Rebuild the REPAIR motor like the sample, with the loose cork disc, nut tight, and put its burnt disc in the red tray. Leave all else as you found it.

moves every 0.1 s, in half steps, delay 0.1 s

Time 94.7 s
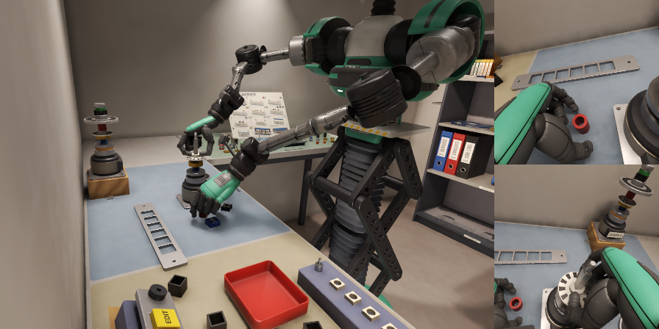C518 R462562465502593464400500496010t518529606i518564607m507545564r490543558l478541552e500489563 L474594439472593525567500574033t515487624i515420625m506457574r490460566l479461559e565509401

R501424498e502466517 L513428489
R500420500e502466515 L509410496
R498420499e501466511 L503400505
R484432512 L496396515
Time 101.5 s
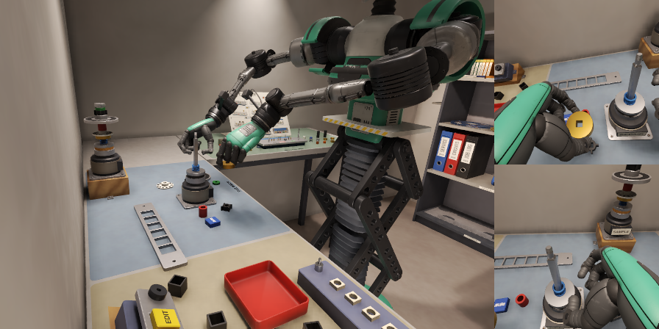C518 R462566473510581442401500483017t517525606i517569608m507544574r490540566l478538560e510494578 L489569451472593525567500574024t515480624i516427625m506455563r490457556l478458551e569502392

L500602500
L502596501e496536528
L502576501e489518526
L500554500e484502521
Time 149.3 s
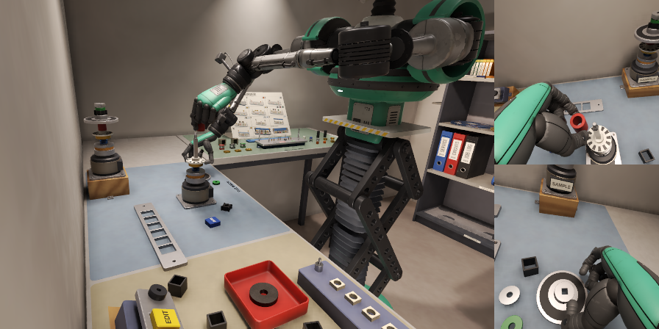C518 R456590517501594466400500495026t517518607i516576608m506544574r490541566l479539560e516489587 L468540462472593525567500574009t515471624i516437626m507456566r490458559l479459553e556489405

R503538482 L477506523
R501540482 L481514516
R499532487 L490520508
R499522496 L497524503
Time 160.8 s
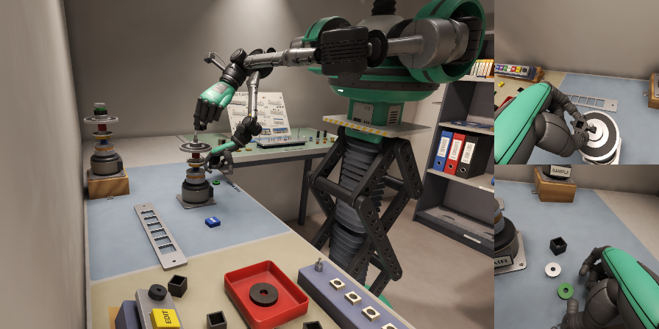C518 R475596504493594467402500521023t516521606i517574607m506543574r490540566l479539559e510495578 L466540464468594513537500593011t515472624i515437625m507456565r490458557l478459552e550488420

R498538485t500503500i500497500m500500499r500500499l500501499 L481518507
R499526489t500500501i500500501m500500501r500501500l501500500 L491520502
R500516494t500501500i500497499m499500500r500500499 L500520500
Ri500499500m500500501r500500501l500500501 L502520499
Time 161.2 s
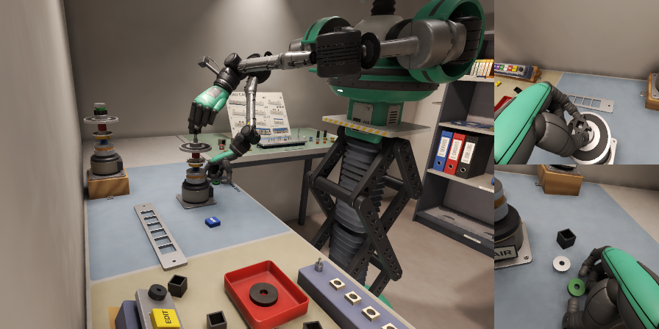C518 R475602502493594466402500521021t516522606i517572607m506543574r490540566l479539559e509499574 L464544465468594513537500593011t515472624i515437625m507456565r490458557l478459552e549490423

Rt500502500i500497500r500500499 L500520500
Rt501505500i501495499m500500497r500500497l500500498 L498522499
Rt501507499i501494498l501500497 L500522500
Rt501505500i501497499m500500497r500500497 L500520500
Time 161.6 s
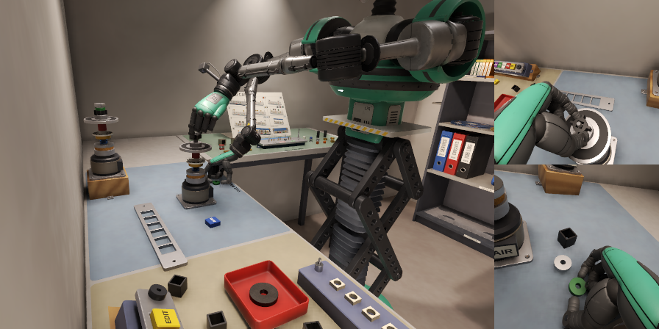C518 R475602502493594466402500521015t517526605i518567606m506544572r490540563l479539558e509499574 L464548465468594513537500593011t515472624i515437625m507456565r490458557l478459552e550491424

Rt499496501i499505501m500500503r500500502l500500502 L500514500
Rt499494502i499506502m500500503r500500502l500500502
Rt499493502i499505502 Lt501492498i501508498
Rr500500502l500500501 Lt501490498i501509498m500499499
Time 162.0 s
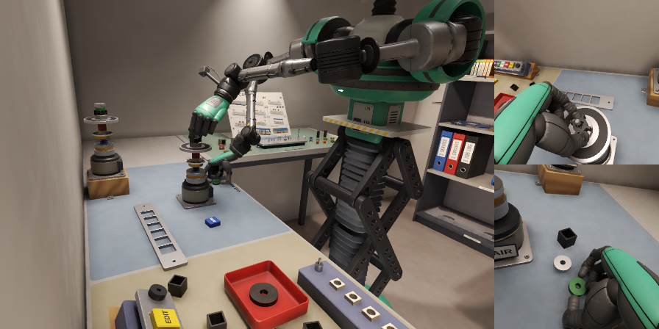C518 R475602502493594466402500521020t517523606i517571607m506543574r490540565l479539559e509499574 L464549465468594513537500593010t515472624i515437625m507456565r490458557l478459552e550492424

Lt501489497i501511497r500499499l501499499
R500500500t499497501 L498500499500500500500m500499498
hold
Li502511497
L500500500t502488497
hold
Lt501490497i501509497
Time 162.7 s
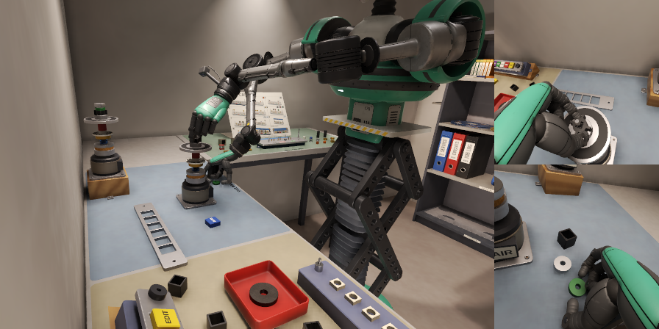C518 R475601502493594466402500521022t516520607i517572608m506543574r490540566l479539560e509499574 L464549465468594513537500593010t515472624i516438625m507455563r490457557l479458551e550492424

R500502500t500500501 Lt500496499i500504499
R500504500 Lt500501500i500499500
Rt500501500 Lt500501500
Lt500502500i500498500
Rt500501500 Lt500502500i500498500
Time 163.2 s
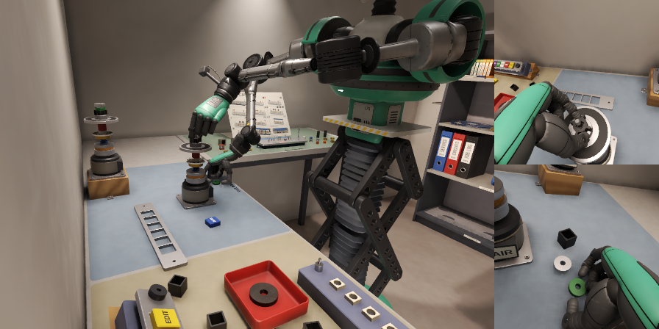C518 R475601502493594466402500521022t517521607i517572608m506543574r490540566l479539560e509499574 L464549465468594513537500593014t515474624i515436625m507455563r490457557l479458551e550492424

L500498500t500504500i500495500m500500501
Rt500502500i499500500 L504486499i500495500m500499503r500502503l500502504
L510470494t500502500m500502507r500501503l500501503
Ri500499500 L520456481500502500500m499502508r500502507l500502506
L533450461501506502500i500499500m499501507
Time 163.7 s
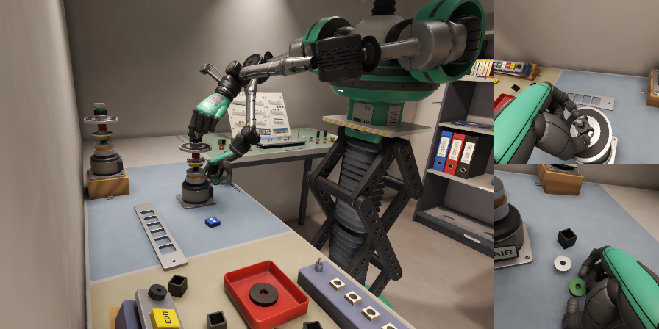C518 R475602502493594466402500521021t517522606i517572608m506543574r490540566l479539560e509499574 L465546464468594513537500593019t515477624i515431625m507456568r490458559l478460554e550490420

R500494500t500502500 L545462435503512503500m500500502r500500504l501501504
R500484500 L552482417503516503500m500500502r500500502l500500502
R500460500t500501500 L555496405503518503500m500500502r500500502
R500438500t500499500 L555500403505520505500l500500501
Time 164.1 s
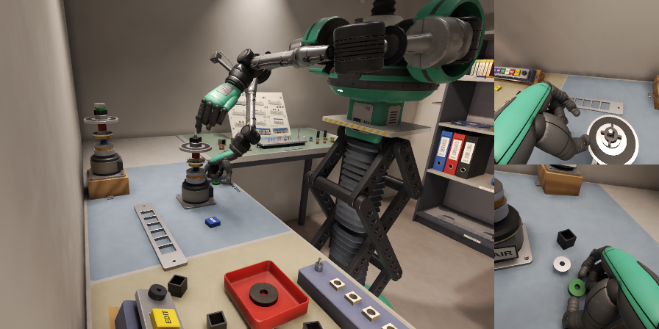C518 R475600502493594467402500521019t517523606i517571608m506543574r490540566l479539560e509498576 L474539451467593517545500589019t515477624i515430626m506457572r490459565l479461559e559486399

R500412500 L555498403505520505500
R500394500 L555498405503518505500
R500384500e525450544 L555498405503518505500
R500382500e528454541 L555498405503518505500
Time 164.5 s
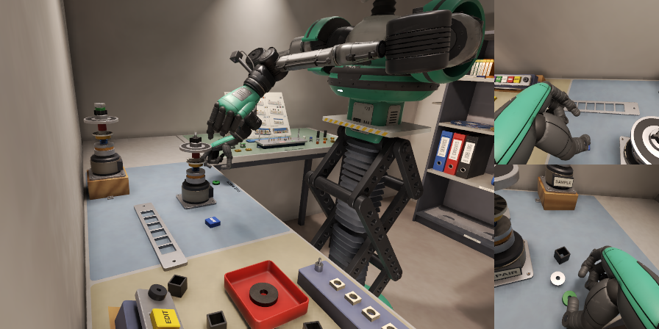C518 R475581502492594467402500521020t517522606i517571608m506543574r490540566l479539560e514489584 L485539432466591524556500583019t515477624i515430626m506457574r490459566l478461559e578485379

R501382498e531460539 L555498403505520504500
R499382496 L555500405505520504500
R493388479 L552500408503518505500
R486398459 L548500414503516505500
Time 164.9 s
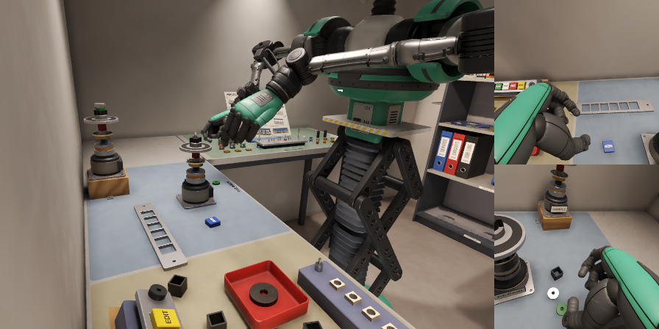C518 R474557501492594466402500521020t517522606i517571608m506543574r490540566l479539560e519482591 L497539414467589531567499574019t515477624i515430626m506457574r490459566l479461559e602483368

R476428429 L537500431503512503500
R465458408 L526500451503510503500
R460484396e424494405 L511500474
R461496398 L503500488
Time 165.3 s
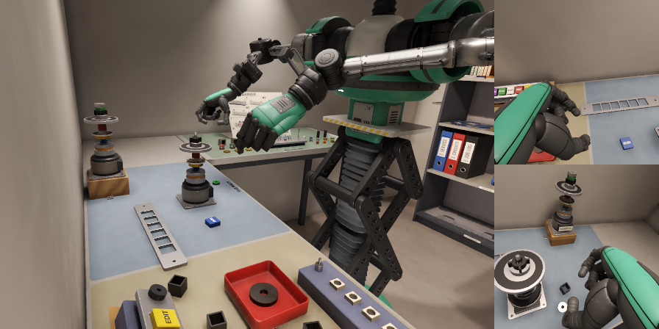C518 R469544486493594466402500521020t517522606i517571608m506543574r490540566l479539560e507481577 L504539401467587536573500568019t515477624i515429626m506457574r490459566l479461559e615482366

R470502419
R482502443
R491498471
hold
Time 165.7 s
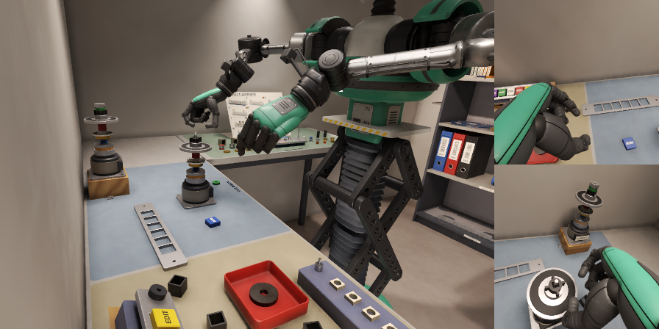C518 R464544471493594467402500521020t517522606i517571608m506543574r490540566l479539560e500481565 L504539401467587536573500568019t515477624i515429626m506457574r490459566l479461559e615482366

hold
hold
hold
hold
R500500500
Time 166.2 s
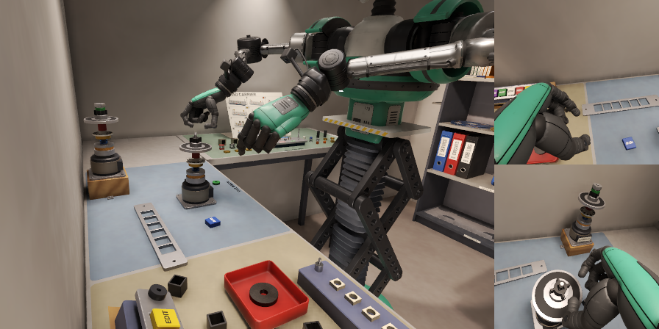C518 R464544470493594466402500521020t517522606i517571608m506543574r490540566l479539560e500481565 L504539401467587536573500568019t515477624i515429626m506457574r490459566l479461559e615482366

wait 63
R501502502i500501500
R503512513t500498500i500502500
R509524527
R516542546
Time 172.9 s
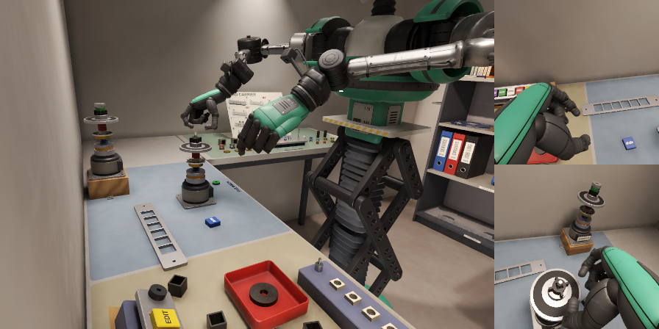C518 R464547473492594467402500521022t517521606i517573608m506543574r490540566l479539560e501482567 L504539401467587536573500568019t515477624i515429626m506457574r490459566l479461559e615482366

R522558562
R523568575
R526572580e537510556
R528574580
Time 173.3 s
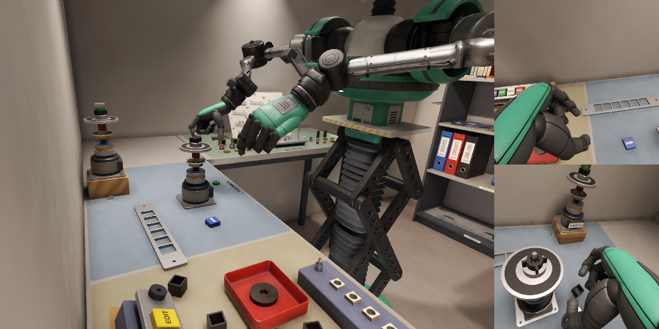C518 R469560487492594466402500521023t517520606i517573608m506543574r490540566l479539560e508485577 L504539401467587536573500568019t515477624i515429626m506457574r490459566l479461559e615482366

R526576578
R526580573
R523584566
R517588550
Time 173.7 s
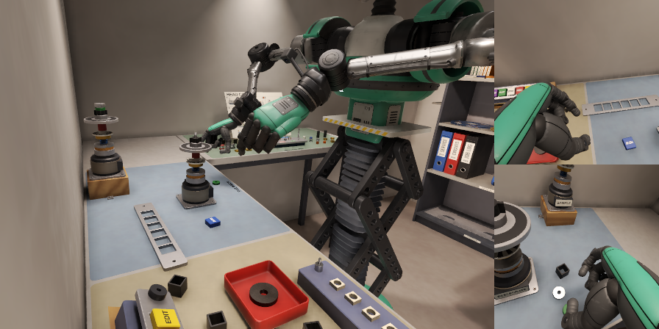C518 R474576502493594466402500521023t517520606i517573608m506543574r490540566l479539560e514488585 L504539401467587536573500568019t515477624i515429626m506457574r490459566l479461559e615482366

R511588530
R503572511e484520477
R502550501
R499522498
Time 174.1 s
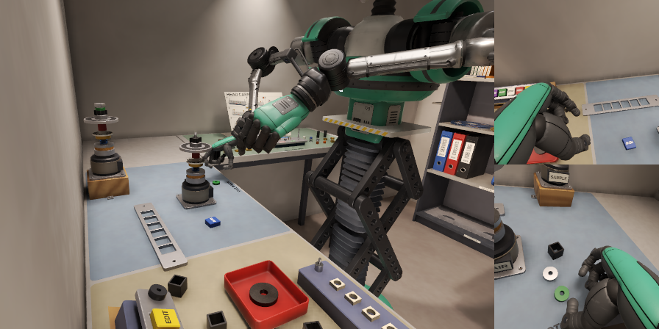C518 R475590506493594466402500521023t517520606i517573608m506543574r490540566l479539560e513492583 L504539401467587536573500568019t515477624i515429626m506457574r490459566l479461559e615482366

R501508498
hold
hold
hold
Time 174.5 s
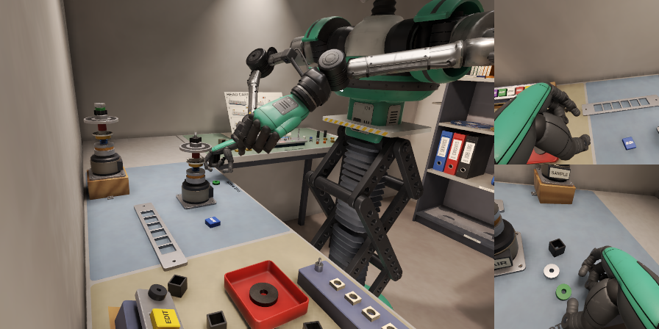C518 R475592506493594466402500521023t517520606i517573608m506543574r490540566l479539560e512493581 L504539401467587536573500568019t515477624i515429626m506457574r490459566l479461559e615482366

R500516494
R497534487
R496544482
R496540484
R499532489
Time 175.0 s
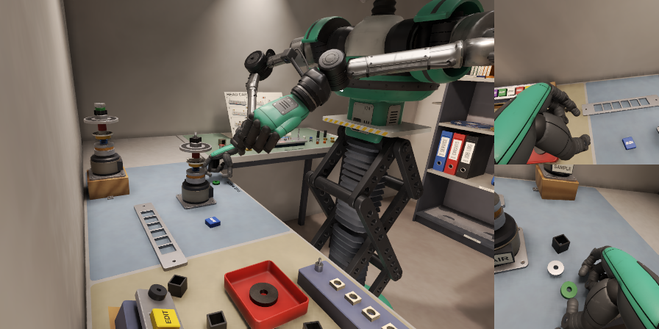C518 R475598503493594466402500521023t517520606i517573608m506543574r490540566l479539560e510498576 L504539401467587536573500568019t515477624i515429626m506457574r490459566l479461559e615482366

R500522492
R499512496
hold
hold
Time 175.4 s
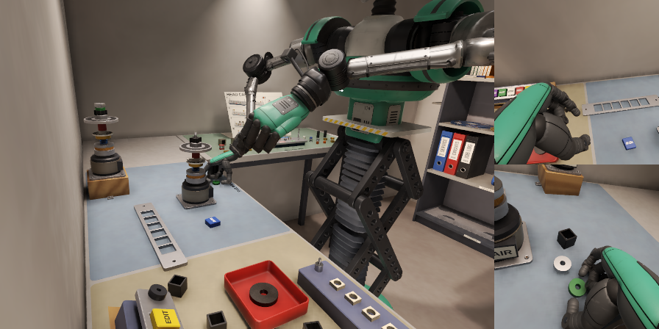C518 R474602502492594466402500521023t517521606i517573607m506543574r490540566l479539560e509499574 L504538401467587536573500568019t515477624i515429626m506457574r490459566l479461559e615482366

Ri499501501
hold
R500504500
R500500500t499499501 L500500500
hold
R500500500i499502501
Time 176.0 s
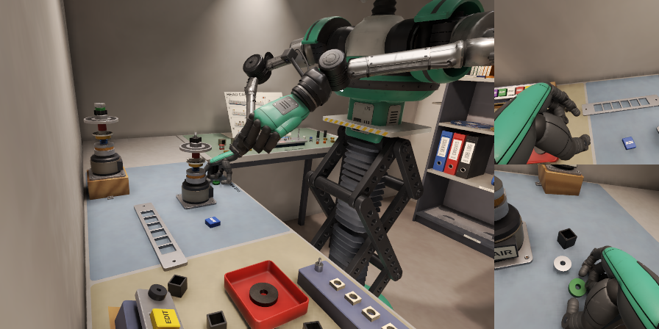C518 R474602502493594466402500521023t516520606i517573607m506543574r490540566l479539560e509499574 L504539401467587536573500568019t515477624i515429626m506457574r490459566l479461559e615482366

hold
hold
Rt501505500i501495500
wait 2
Ri500495500
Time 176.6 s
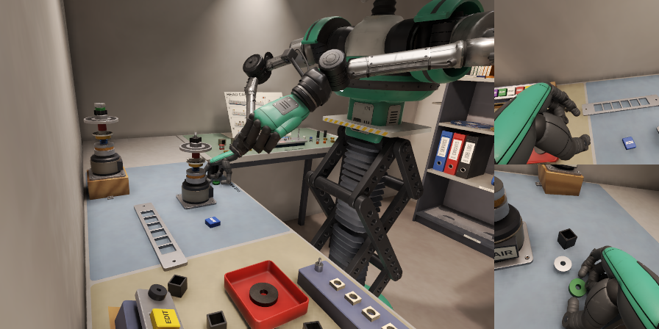C518 R475602501493594466402500521018t517524606i517569608m506543574r490540566l479539560e509499574 L504539401467587536573500568019t515477624i515429626m506457574r490459566l479461559e615482366

Rt500502500i500495500
Rt500502500i500495500
Rt500503500i501495500
Rt500500499i500499499r500500499
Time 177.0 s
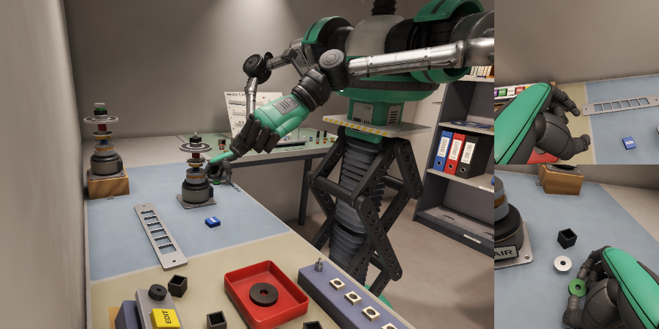C518 R474602502493594467402500521014t517525606i517565608m506543574r490540566l479539560e509499574 L504539401467587536573500568019t515477624i515429626m506457574r490459566l479461559e615482366

Rt500503499i501497498m500500498r500500498l500500498
Rt500505498i501495497m500500497r500500497l501500497
Rt500503499i500497498m500500497r500500497
Rt500500499i500498499m500500497r500500497l501501497
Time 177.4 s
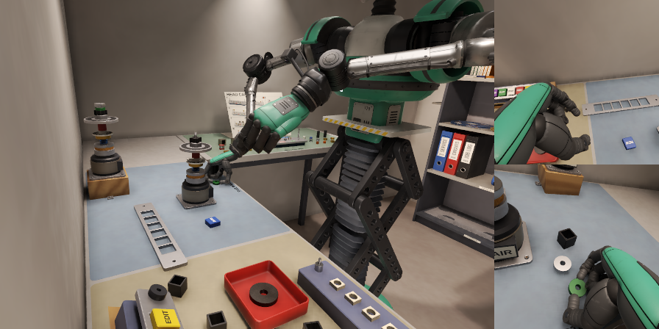C518 R474602502493594467402500521013t517527606i518565607m506543572r490540564l479539558e509499574 L504539401467587536573500568019t515477624i515429626m506457574r490459566l479461559e615482366

Rm500500497r500500497
Rm500500497l500500498
Rt500501500i501496499m500500497r499501498l500501498
hold
